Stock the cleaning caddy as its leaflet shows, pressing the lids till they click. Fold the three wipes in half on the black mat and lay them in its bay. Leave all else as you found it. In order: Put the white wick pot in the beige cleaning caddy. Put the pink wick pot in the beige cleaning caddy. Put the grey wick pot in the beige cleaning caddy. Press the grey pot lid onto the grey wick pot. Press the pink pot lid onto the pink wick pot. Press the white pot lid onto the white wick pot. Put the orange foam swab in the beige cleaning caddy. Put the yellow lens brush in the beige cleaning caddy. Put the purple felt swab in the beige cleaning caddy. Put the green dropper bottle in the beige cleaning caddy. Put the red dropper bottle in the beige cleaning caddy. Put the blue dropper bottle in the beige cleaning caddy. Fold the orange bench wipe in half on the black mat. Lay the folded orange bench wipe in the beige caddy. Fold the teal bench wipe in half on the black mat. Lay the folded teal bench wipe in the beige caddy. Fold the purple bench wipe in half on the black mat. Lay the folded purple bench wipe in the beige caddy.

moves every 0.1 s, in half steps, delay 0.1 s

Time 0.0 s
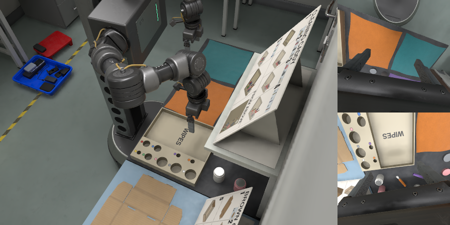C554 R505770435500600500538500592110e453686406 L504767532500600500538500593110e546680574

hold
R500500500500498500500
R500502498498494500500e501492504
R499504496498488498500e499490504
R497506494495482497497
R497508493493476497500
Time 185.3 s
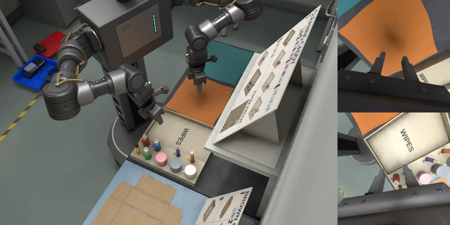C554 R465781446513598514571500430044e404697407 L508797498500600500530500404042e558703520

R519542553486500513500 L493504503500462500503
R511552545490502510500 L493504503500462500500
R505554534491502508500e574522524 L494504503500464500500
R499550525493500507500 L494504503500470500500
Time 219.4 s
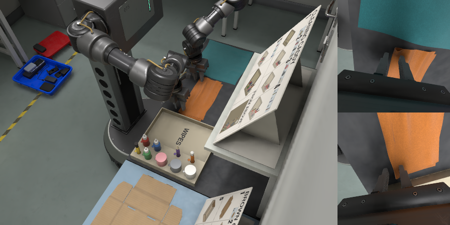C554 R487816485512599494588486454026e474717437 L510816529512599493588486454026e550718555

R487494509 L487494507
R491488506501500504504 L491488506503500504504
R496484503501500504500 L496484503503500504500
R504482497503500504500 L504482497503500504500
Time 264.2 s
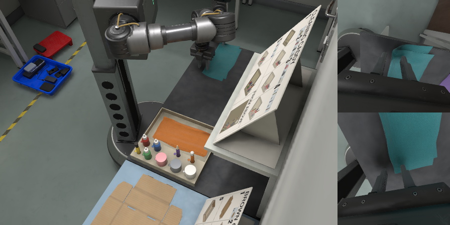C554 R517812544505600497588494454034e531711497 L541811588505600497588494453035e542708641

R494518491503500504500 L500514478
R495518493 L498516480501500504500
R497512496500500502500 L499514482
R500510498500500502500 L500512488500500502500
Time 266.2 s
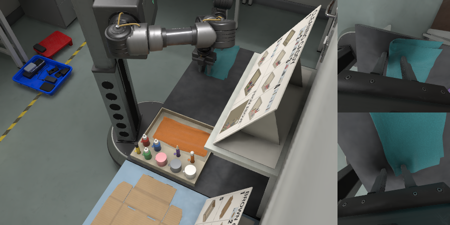C554 R518817542502600499588497453036e531715494 L539817585503600498588497453035e543712636

hold
hold
L500496500500500498500
R502504500500500498500 L500492500499500496500
L498492502497500496500
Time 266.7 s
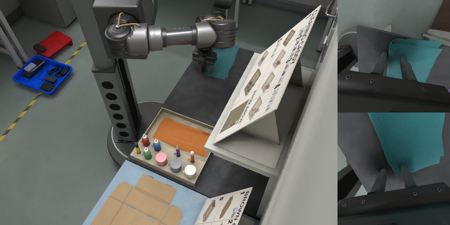C554 R519817542502600499588497453036e531715494 L538817586503600498588497453035e543712636

R502502500500500498497 L495496505
R504502499498500498500 L495500507500500498500
R504504499497500496500 L495504507
L497508505
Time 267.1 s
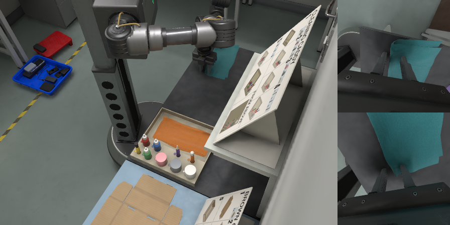C554 R519817542504600498588495453033e531715495 L538816587505600497588494453035e543712638

L498508502
L500506500
hold
hold
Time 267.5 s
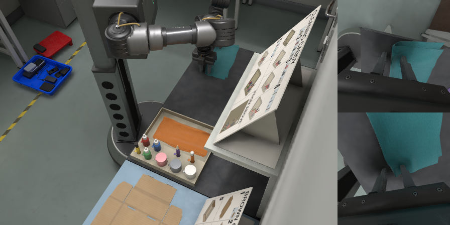C554 R519817542505600497588494453033e531715496 L537817587505600498588494453034e543713638

R502502500500500500497 L504502499500500500496
R504502497500500500493 L506502497500500500492
R506502497
R506502497500500500496 L507502497500500498488
R506502497 L506500497
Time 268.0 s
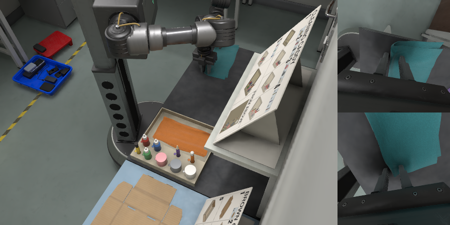C554 R520817542505600497588494453022e531715495 L538817587505600498588494453022e543713638

R506502497500500500496 L506500497500500500496
R506502497 L506502497
R506502497500500500496 L506502497500500500495
R506502497 L506500497
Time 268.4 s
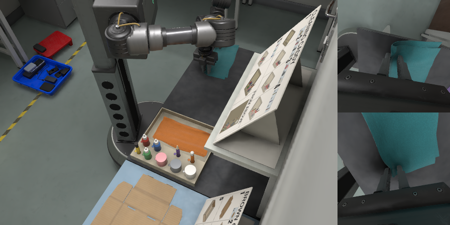C554 R521817542505600497588494454014e531715495 L539817587505600498588494453014e543713638

R506502497500500500496 L506500497500500500496
R507502497 L506500497
R507502497500500500497 L506502497500500500497
R506502497 L506502497
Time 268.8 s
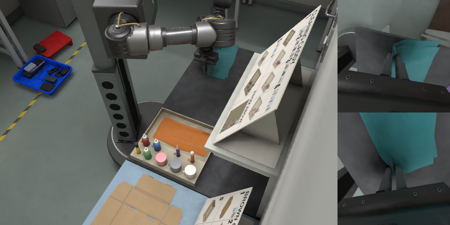C554 R522817541505600497588494454007e531715494 L540817586505600497588494453005e543713637

R506502497 L504502499500500500495
R506502497 L504502499
L504502499
hold
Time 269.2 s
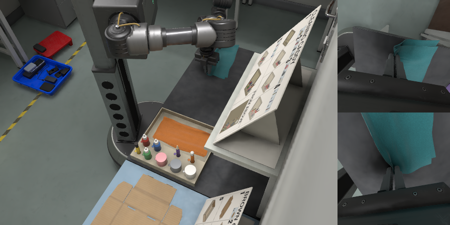C554 R522817541505600497588494454007e531715494 L540817586505600497588494453003e543713637

R502502498500500500495
hold
hold
hold
hold
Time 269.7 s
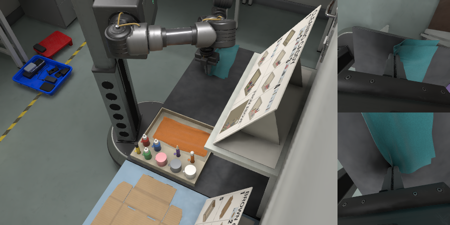C554 R523817541505600497588494454002e531715493 L540817586505600497588494453003e543713637

hold
R502492498 L504492499500498502500
R502482498503498504500 L506480497501496504500
R500470500503496506500 L507468497503496506500
R500464498503494506500 L509462494503496506500
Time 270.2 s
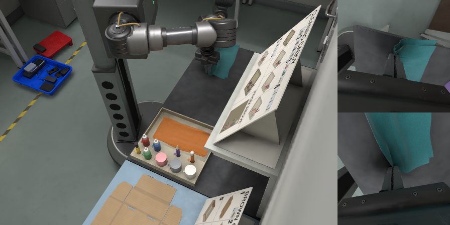C554 R523815541504600498589496454002e532713492 L541815585504600498589496455003e543711637

R500458498503496506500 L511458494503496506500
R504458497 L513458493
R507456497501500504500 L517456491503500504500e501460485
R511456494 L518456490502502502500
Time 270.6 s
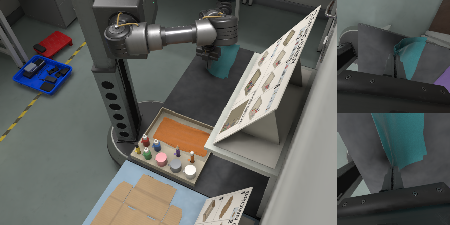C554 R523806540501600500590499456002e532707489 L544806584501600499590499457003e543705636

R513454491500502502500 L520454490502504502500
R513456491500506500500 L520456488500504500500
R511454492500506500500 L520456486500506500500
R509454492500506500500 L520456488500506500500
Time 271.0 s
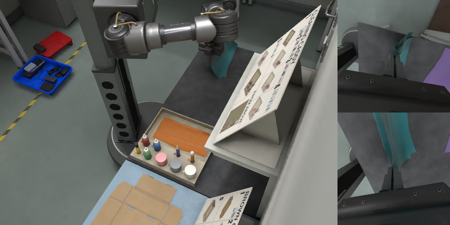C554 R526797539500600500589500454002e532700486 L548797582500600500589500454003e543697634

R505454493500508500500 L518454486500508500500
R502452491500510500500 L515452485500508500500
R498454490500510502500 L513454483500510500500
R494456491500512502500 L511458482500512500500
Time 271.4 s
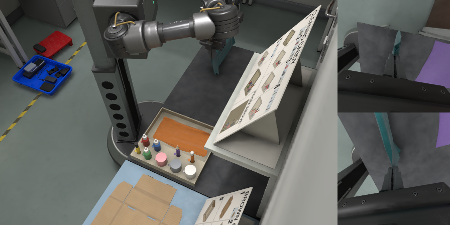C554 R527787537501600500586500449002e531693483 L552787579500600500586500449003e542691632

R490460492498514500500 L508460480500514500500e494466481
R488464492498514500500e491464496 L506464478500514500500
R489470494500512500500e493472493 L504470481500512500500
R489478496500510500500 L503476485500510500500
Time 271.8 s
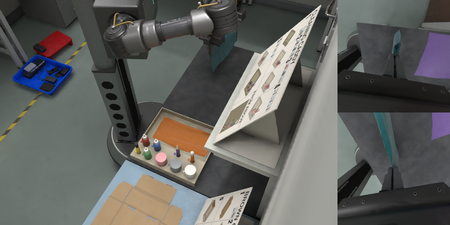C554 R525779535500600500581500441002e529686480 L553780575500600500581500442003e541684629

hold
L502496498
R500500500
hold
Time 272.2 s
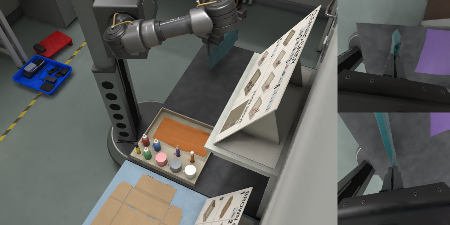C554 R524777535500600500579500439002e529684480 L554777573500600500579500439003e541682627

hold
hold
hold
hold
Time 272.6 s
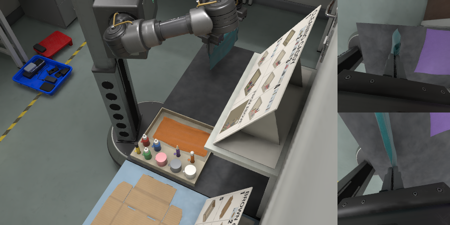C554 R524777535500600500579500439002e529684479 L554777573500600500579500439003e541682627

hold
hold
hold
hold
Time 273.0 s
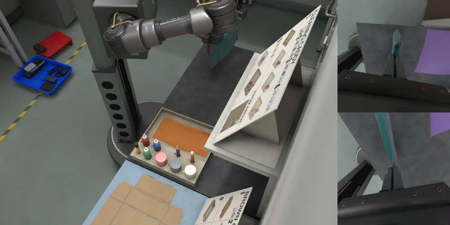C554 R524777535500600500579500439002e529684479 L554777573500600500579500439003e541682627

hold
hold
hold
hold
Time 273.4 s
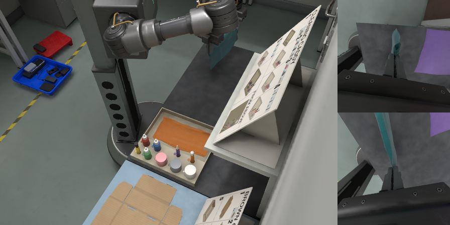C554 R524777535500600500579500439002e529684479 L554777573500600500579500439003e541682627

hold
hold
hold
B500500498
B500500491
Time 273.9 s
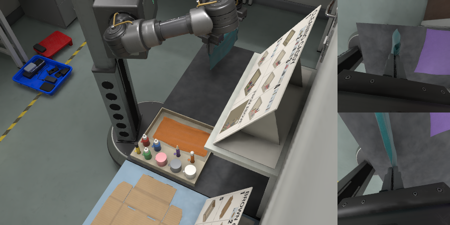C554 R524777535500600500579500439002e529684479 L554777573500600500579500439003e541682627

B500500480
B500500469
B500500460
R499500496 L499500496 B500500453
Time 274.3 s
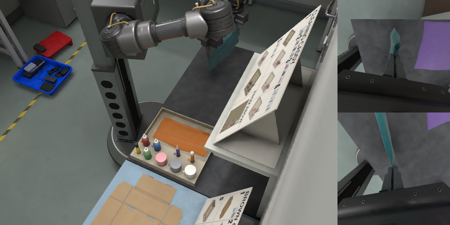C554 R523777529500600500575500434002e525684474 L555777565500600500575500434003e545682621

L499500496 B500500445
L500500498500502500500 B500500439
B500500432
B500500426
